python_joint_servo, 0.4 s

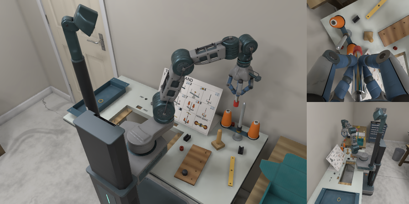R joints 11 40 13 71 -6 96 -155, 464 -320 378, -1 0 -100, -36 93 0, 11, tips 0 -15 156, 15 0 156, 0 15 156, -15 0 156. Torso joints 579. Base. Camera -571 -647 1206, 58 50 -65, 60 -79 -7
arm.servo_j([0.195, 0.691, 0.232, 1.247, -0.112, 1.670, -2.713])
arm.gripper.move(0.011)
arm.move_thumb(0.000, -0.015, 0.156)
arm.move_index(0.015, 0.000, 0.156)
arm.move_middle(0.000, 0.015, 0.156)
arm.move_ring(-0.015, 0.000, 0.156)
torso.move(0.579)
base.move(0.000, 0.000, 0.000)

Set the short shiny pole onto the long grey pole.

arm.servo_j([0.317, 0.457, 0.449, 0.923, -0.011, 1.765, -2.876])
arm.gripper.move(0.000)
arm.move_thumb(0.000, 0.011, 0.138)
arm.move_index(-0.024, 0.000, 0.124)
arm.move_middle(-0.001, -0.025, 0.122)
arm.move_ring(0.025, 0.000, 0.123)
